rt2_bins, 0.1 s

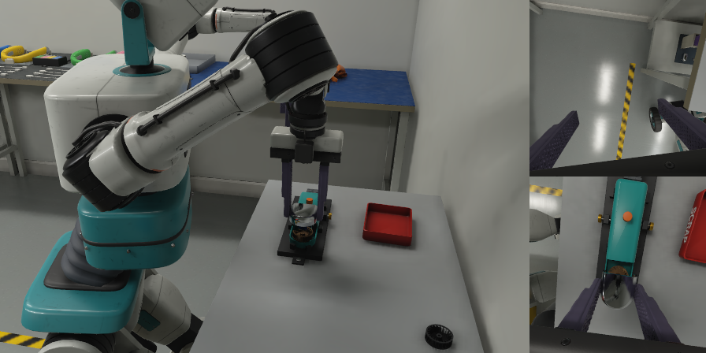R 365 -48 908, 1 0 -100, 96 -27 1, 53. L 387 454 940, 0 0 -100, 0 -100 0, 128. Base. Camera 224 -868 1373, 7 90 -43, 100 -7 1

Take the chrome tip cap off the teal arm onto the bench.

0 124 113 129 128 128 128 176 128 128 128 128 128 128 0 128 128 128
